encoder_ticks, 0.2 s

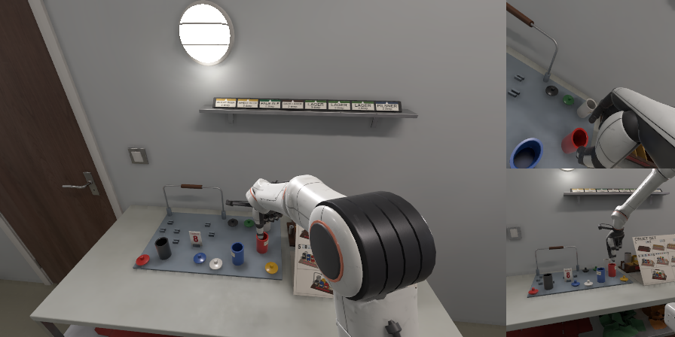R joints -20 21 103 -44 32 47, 688 180 140, -1 -1 -100, 99 -12 -1, 37, tips 22 26 176, 21 107 178, 9 62 105, -14 57 94, -30 56 85. Torso joints 572. Base. Camera 32 165 785, 87 7 -49, 8 -100 0
1825,2284,3222,1543,2407,2578,37,22,26,176,21,107,178,9,62,105,-14,57,94,-30,56,85,572,0,0,2048

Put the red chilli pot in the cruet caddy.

1826,2292,3225,1543,2398,2584,37,22,26,176,21,106,178,9,62,105,-14,57,94,-30,56,85,572,0,0,2048
